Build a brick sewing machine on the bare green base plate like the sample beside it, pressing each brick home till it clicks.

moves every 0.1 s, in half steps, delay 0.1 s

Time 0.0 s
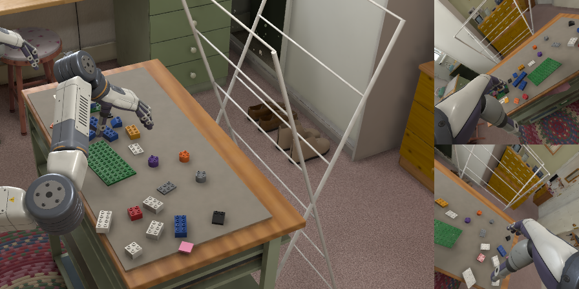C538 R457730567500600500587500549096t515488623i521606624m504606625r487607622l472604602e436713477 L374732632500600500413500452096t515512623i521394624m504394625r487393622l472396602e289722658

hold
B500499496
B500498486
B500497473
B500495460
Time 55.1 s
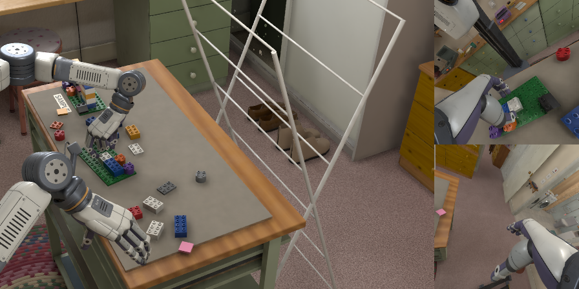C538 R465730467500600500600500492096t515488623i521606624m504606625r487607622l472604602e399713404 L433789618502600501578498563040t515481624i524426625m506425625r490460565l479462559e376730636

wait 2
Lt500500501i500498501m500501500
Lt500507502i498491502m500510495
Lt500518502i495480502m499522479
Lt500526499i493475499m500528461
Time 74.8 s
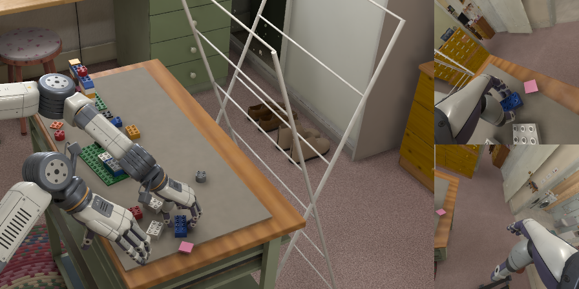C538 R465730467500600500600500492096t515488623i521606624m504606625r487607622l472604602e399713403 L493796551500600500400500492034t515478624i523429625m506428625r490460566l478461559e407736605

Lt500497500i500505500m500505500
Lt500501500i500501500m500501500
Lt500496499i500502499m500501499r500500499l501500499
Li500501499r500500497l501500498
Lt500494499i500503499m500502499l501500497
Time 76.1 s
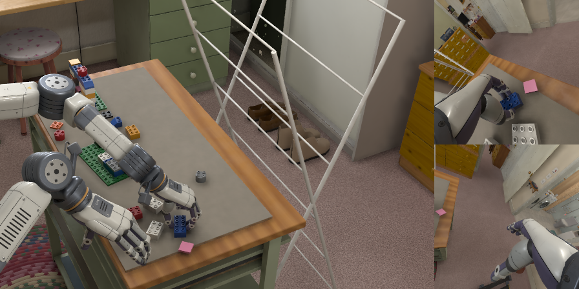C538 R465730467500600500600500492096t515488623i521606624m504606625r487607622l472604602e399713403 L493796551500600500400500492029t515475625i524432625m506431625r490459561l479460555e407736605

L481452522500496500500
L460450545500490500500
L441462569500484500500t501495499
L429476586500482500500e438480579
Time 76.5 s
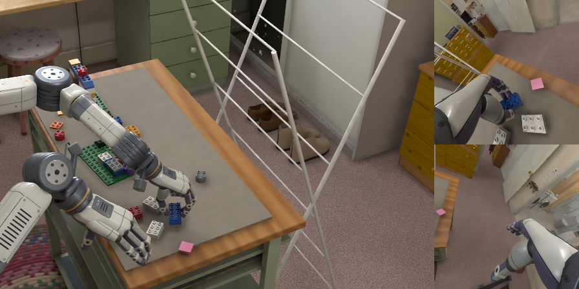C538 R465730467500600500600500492096t515488623i521606624m504606625r487607622l472604602e399713403 L486787558500600500401500486029t515475625i524432625m506431625r490459561l479460555e402732614

L422486591500480500500e430484578
L420488593500478502500e426484571
L420490591500478502500e421482569
L422488591500480500500
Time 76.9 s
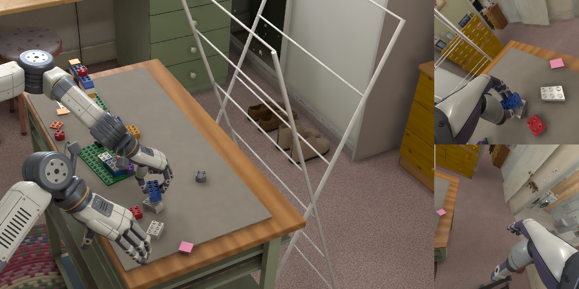C538 R465730467500600500600500492096t515488623i521606624m504606625r487607622l472604602e399713403 L470784577500600500404500471028t515475625i524432625m506431625r490459561l479460555e387728629

L422488591500480500500
L422488591500480502500
L420488591500480502500
L420488593502480502500
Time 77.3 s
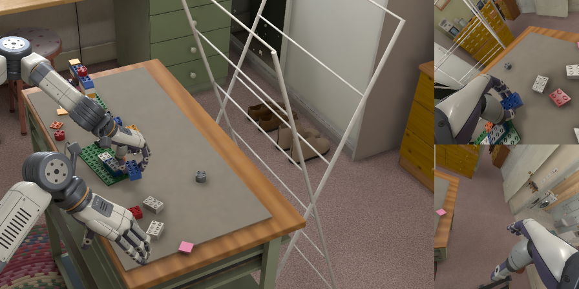C538 R465730467500600500600500492096t515488623i521606624m504606625r487607622l472604602e399713404 L456782593501600500408501460028t515475625i524432625m506431625r490459561l479460555e373726637

L420488591502480502500
L422488591500478502500
L422488591500478500500
L424492589500480500500
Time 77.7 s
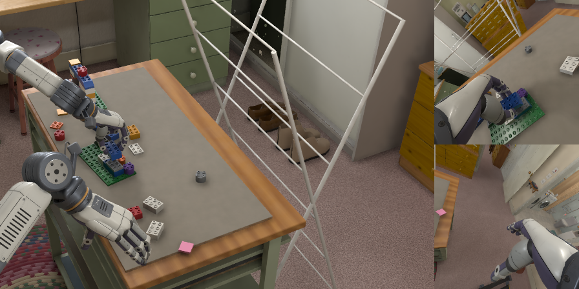C538 R465730467500600500600500492096t515488623i521606624m504606625r487607622l472604602e399713404 L440779611500600500415500447028t515475625i524432625m506431625r490459561l479460555e353723644

L429510582500482500500
L441532567500486500500
L464554542500490502500
L488564517
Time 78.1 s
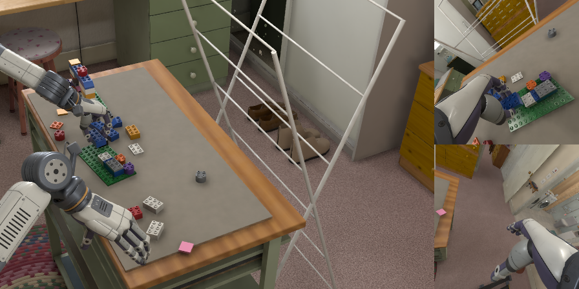C538 R465730467500600500600500492096t515488623i521606624m504606625r487607622l472604602e399713404 L427783626500600500422501438028t515475625i524432625m506431625r490459561l479460555e334718646

L500554502
L502534498
L500514500
hold
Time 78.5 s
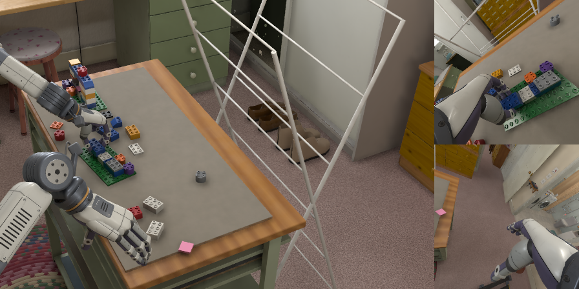C538 R465730467500600500600500492096t515488623i521606624m504606625r487607622l472604602e399713404 L426792627500600500423500437028t515475625i524432625m506431625r490459561l479460555e335718646

hold
hold
hold
hold
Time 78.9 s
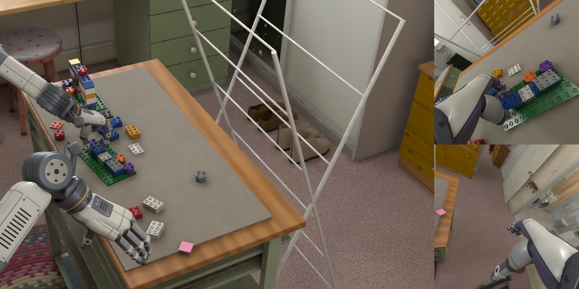C538 R465730467500600500600500492096t515488623i521606624m504606625r487607622l472604602e399713404 L426792627500600500423500437028t515475625i524432625m506431625r490459561l479460555e335718646

hold
L504502499500500502500
L506506499499500504500
L506506499
L504504501500500502500
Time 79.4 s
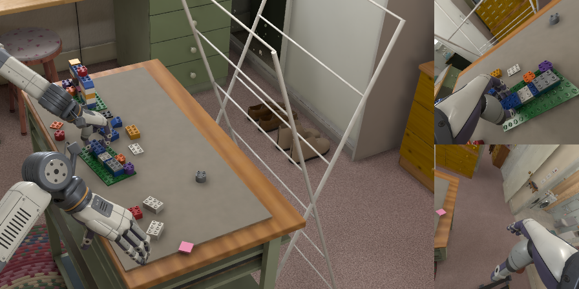C538 R465730467500600500600500492096t515488623i521606624m504606625r487607622l472604602e399713404 L427793627498600500423498437028t515475625i524432625m506431625r490459561l479460555e337719646

L502502500
L502504500
L500506500
L500508500
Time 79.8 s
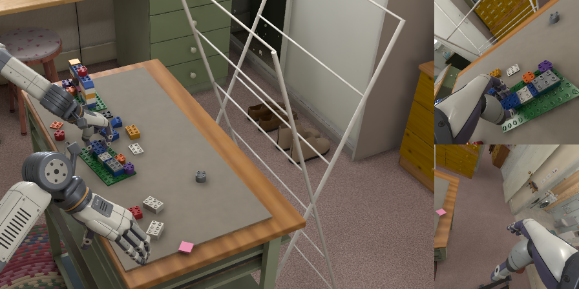C538 R465730467500600500600500492096t515488623i521606624m504606625r487607622l472604602e399713404 L427794627498600500423498437028t515475625i524432625m506431625r490459561l479460555e337719646

hold
hold
hold
hold
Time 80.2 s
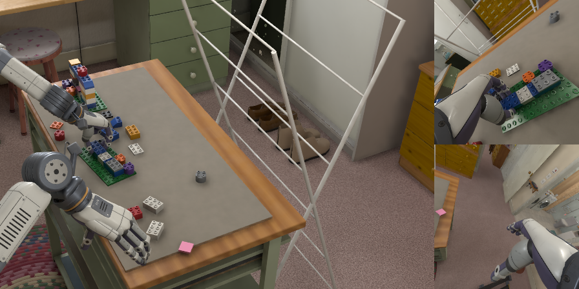C538 R465730467500600500600500492096t515488623i521606624m504606625r487607622l472604602e399713404 L427794627498600500423498437028t515475625i524432625m506431625r490459561l479460555e337719646

hold
L500506500t502485496i499507499m500506499
L500512500t503471490i498514497m499513496r500499499l500500499
L500518500t505458480i497521493m499520492r500499498l500500498
L500526500t506458479i497522492r500500497
L500530500t506458480i497523492m499521492r500499497l500499498
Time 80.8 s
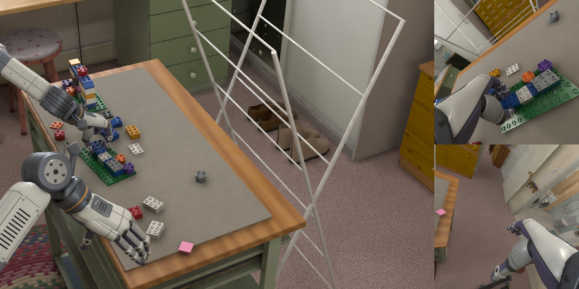C538 R465730467500600500600500492096t515488623i521606624m504606625r487607622l472604602e399713404 L427794627498600500422499437025t515473624i523433625m506432625r490459560l478460555e338719646

L500534502t505459481m499521491l500499498
Lr499499498l500499498
L500530502
hold
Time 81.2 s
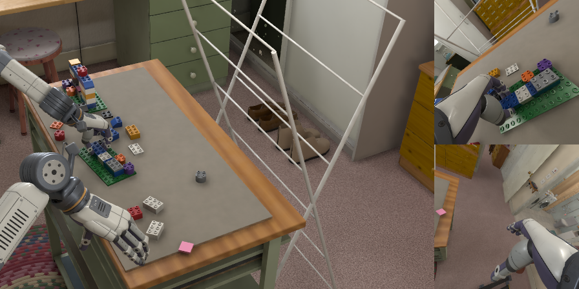C538 R465730466500600500600500492096t515488623i521606624m504606625r487607622l472604602e399713404 L427795627499600500423500437025t514473624i523434625m507433624r490458557l478458552e338719646

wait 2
L500516502t502477493i499511497m499511497
L500506500t500499500i500501500m500501500
L502502500t500502500i500498500m500498500
L500498500t500504500i500496500m500496500
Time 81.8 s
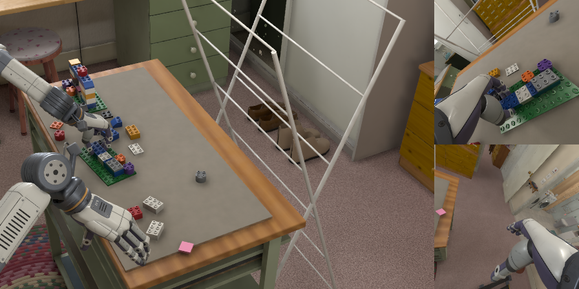C538 R465730467500600500600500492096t515488623i521606624m504606625r487607622l472604602e399713403 L428795627498600500423498437028t514475624i523433625m506432625r490458557l478458551e338719646

Lt500507500i500492500m500492500r500500502l500501501
L500496500t500503500i500496500m500496500r500501504l501501504
L500486500t501504500i501497500m500497500l500501503
L506472499t501501500r501503504
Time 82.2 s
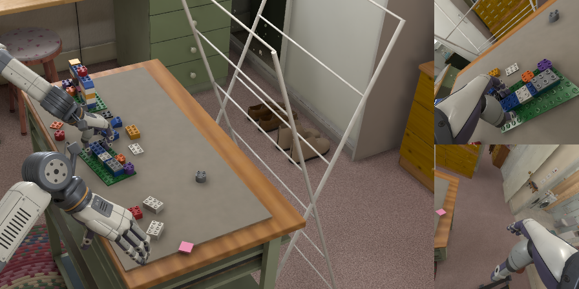C538 R465730467500600500600500492096t515488623i521606624m504606625r487607622l472604602e399713404 L427795627498600500423498437039t514480624i523426625m506426625r490459559l478459554e338719646

L529460492r501502504l501502503
L557456481
L584470472r500500502l501501503
L601490468500498500500r499500502
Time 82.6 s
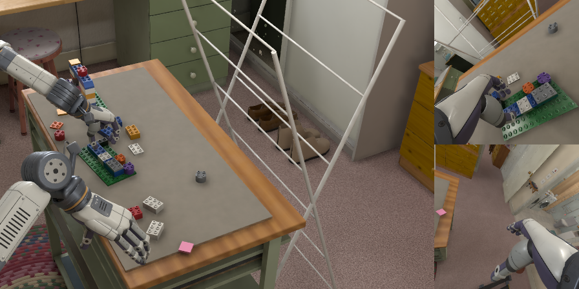C538 R465730467500600500600500492096t515488623i521606624m504606625r487607622l472604602e399713404 L437786624498600500423498437041t515482624i524426625m506426625r491461564l479461557e346721646

L609502465r499499501l500500502e609522480
L609502463500500498500r500499501e611516470
L609500465r500499501l500500501
L607502465
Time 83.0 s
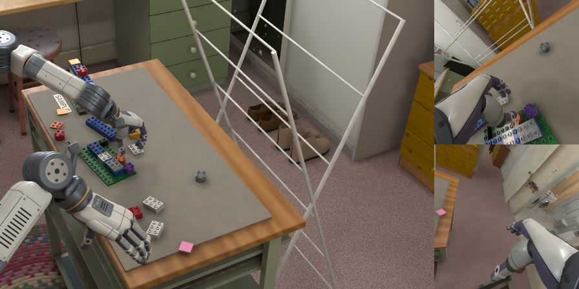C538 R465730467500600500600500492096t515488623i521606624m504606625r487607622l472604602e399713404 L459787617498600499423498437041t515482624i524426625m506426625r490460566l479461559e367725640

L609504465500498498500
L609504463
L609502465
L607502465502500496500e585508432
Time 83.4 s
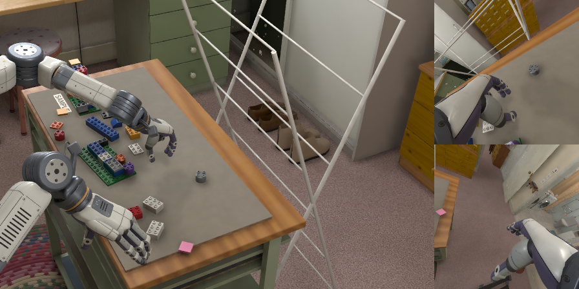C538 R465730467500600500600500492096t515488623i521606624m504606625r487607622l472604602e399713404 L478787611498600499423498436041t515482624i524426625m506426625r490460566l479461559e382728632

L605502467e582506426
L597502468e579504421
L582508474
L563512482
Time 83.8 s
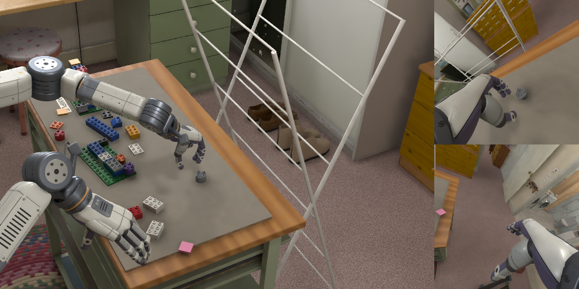C538 R465730467500600500600500492096t515488623i521606624m504606625r487607622l472604602e399713403 L499788604499600500423499436041t515482624i524426625m506426625r490460566l479461559e399730618

L535518490
L512518498
L502512502
L500506502
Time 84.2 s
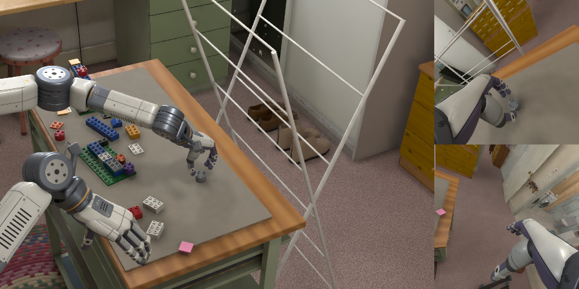C538 R465730467500600500600500492096t515488623i521606624m504606625r487607622l472604602e399713403 L505791602499600500423500436041t515482624i524426625m506426625r490460566l479461559e406732609

hold
hold
hold
hold
L500512502
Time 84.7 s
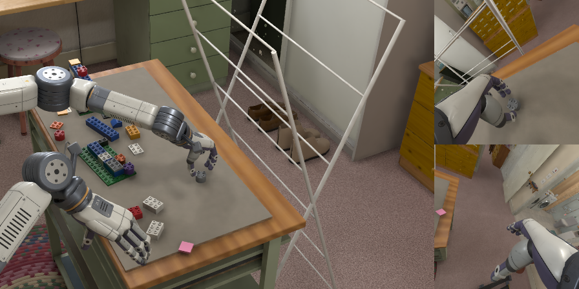C538 R465730467500600500600500492096t515488623i521606624m504606625r487607622l472604602e399713403 L505791602500600500423500436041t515482624i524426625m506426625r490460566l479461559e406732609

L500524502
L500528500
L502524498t500495500i500505500m500504500
L500516498
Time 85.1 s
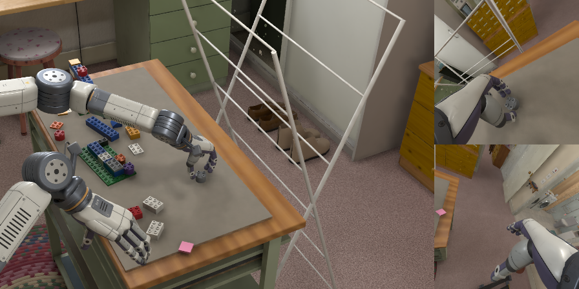C538 R465730467500600500600500492096t515488623i521606624m504606625r487607622l472604602e399713403 L505795603500600500423500436041t515481624i524426625m506426625r490460566l479461559e406734608

Lt500495500i500505500m500504500
L500502500t500496500i500505500m500504500
Lt500496500i500505500m500504500
L500502500t500496500i500505500m500504500
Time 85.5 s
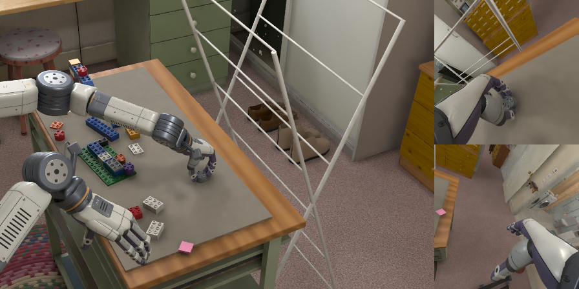C538 R465730467500600500600500492096t515488623i521606624m504606625r487607622l472604602e399713403 L505797602500600500423500436030t515476624i524432625m506430625r490460566l479461559e406735608

Lt500501500i499500500m500504501
Lt500497499i499502499m500501500
Lt500495499i499503499r500500498l500499498
Li500503499r500500497
Ll501500497
Lt500496499r500500497l501500498
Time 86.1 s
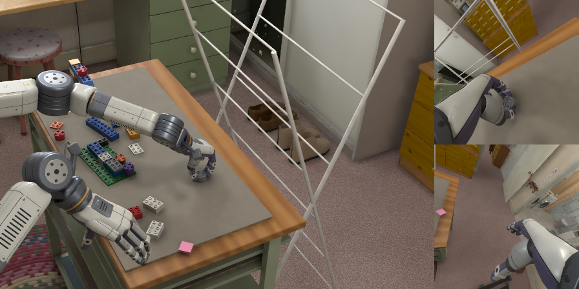C538 R465730467500600500600500492096t515488623i521606624m504606625r487607622l472604602e399713403 L505797602500600500423500436027t515475624i523434625m506433625r490460564l478460558e406735608

Lr500499498l500499498
hold
hold
L498488500
L492476501500502500500
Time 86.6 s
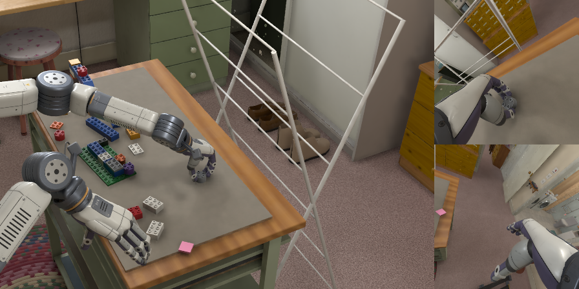C538 R465730467500600500600500492096t515488623i521606624m504606625r487607622l472604602e399713403 L505797602500600500423500436027t515475624i524434625m506432625r490459561l478460555e406735608

L469468502500512500500
L441470505500522500500
L416474508500532500500e422478591
L404480506498536500500e412480590
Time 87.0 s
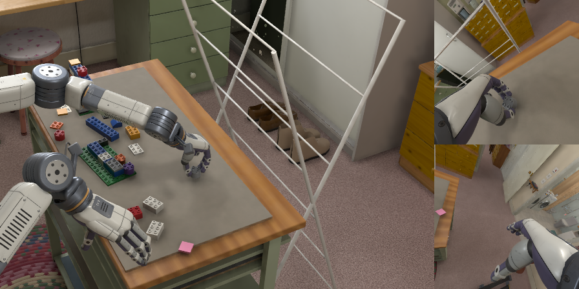C538 R466731467500600500600500492096t515488623i521606624m504606625r487607622l472604602e399713403 L499792603500600501419500442027t515475624i524434625m506432625r490459561l478460555e400732616

L401484506498538500500e407478583
L401486506500538500500
L401486506500538502500
L401486506500538502500
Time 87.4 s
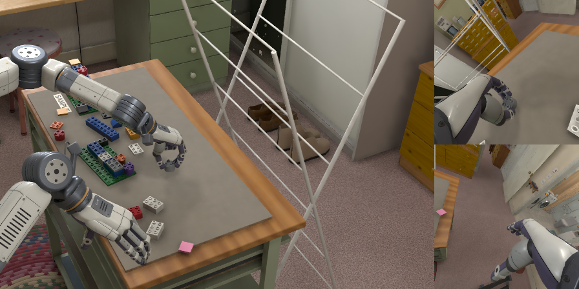C538 R465730467500600500600500492096t515488623i521606624m504606625r487607622l472604602e399713403 L478788604501600501406501467027t515475624i524434625m506432625r490459561l478460555e378728635

L401486506498538502500
L402486506498538502500
L406486506498536500500
L415488505500534500500
